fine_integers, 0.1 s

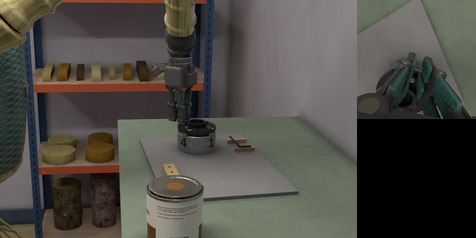R 614 129 96, 0 0 -100, 70 71 0, 13. Base. Camera 300 -1291 517, 21 94 -29, 98 -21 2
61373,12877,9584,11930,29020,-32,1297,0,0,0

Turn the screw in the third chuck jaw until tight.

60876,11951,9566,4961,30980,-14,1300,-7,3,-1
